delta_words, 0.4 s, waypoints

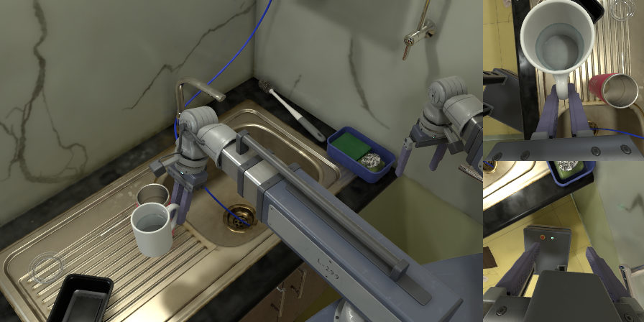R 443 900 811, 0 100 0, 97 0 23, 80. L -127 887 652, -23 95 -23, -70 1 72, 14. Camera 1921, 1 74 68, 100 -2 0

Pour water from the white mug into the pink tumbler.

R right 0 tipaway 0 L right 54 down 2 away 74 tipaway 1 cw 1 tipright 1 close 14
